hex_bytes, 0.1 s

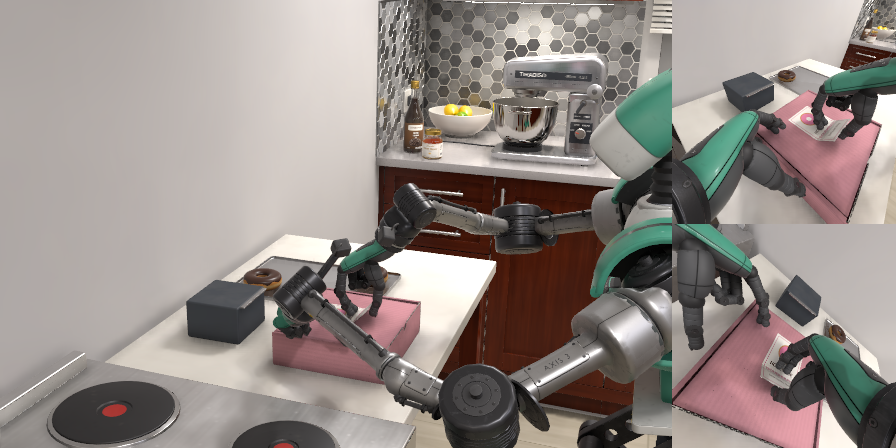R 48 598 1370, 6 100 -3, -92 7 37, 25, tips 15 24 124, 24 64 125, 6 64 125, -10 41 64, -22 40 58. L -16 599 1284, 48 77 42, 63 2 -77, 90, tips 15 6 125, 24 -100 126, 6 -99 125, -10 -40 66, -22 -39 59. Base. Camera 681, 0 30 95, 100 0 0

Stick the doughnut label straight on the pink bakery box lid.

7FF80380987680A801C4A8058117FF8008008008008008008008008008008008008008008008008008000FD800800800800800800800800800800800800800800800800800800
